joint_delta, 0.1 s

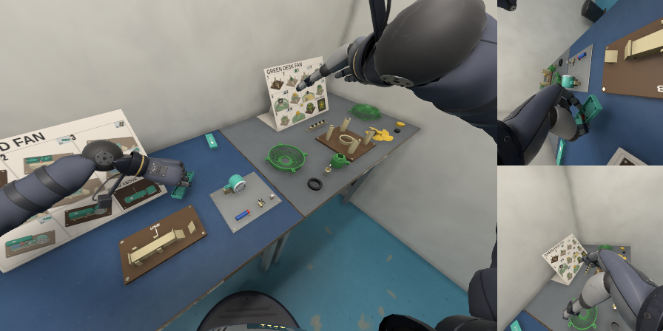R joints 103 49 -65 129 50 -103 129, 524 -174 383, 68 39 -61, 61 -77 19, 96, tips 15 -12 123, 21 106 124, 4 106 125, -13 107 122, -28 104 102. L joints 54 67 -56 116 99 -56 -72, 484 206 63, 45 -8 -89, 19 98 1, 17, tips 15 -25 124, 15 -68 125, 6 -45 63, -10 -42 56, -22 -42 51. Torso joints 591. Base. Camera 131 -3 504, 70 -3 -72, -4 -100 0

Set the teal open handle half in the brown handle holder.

R500498499499499499501500 L474543520519592462374485t502481494i503519494m500500500r499500501l500500500 B500500500
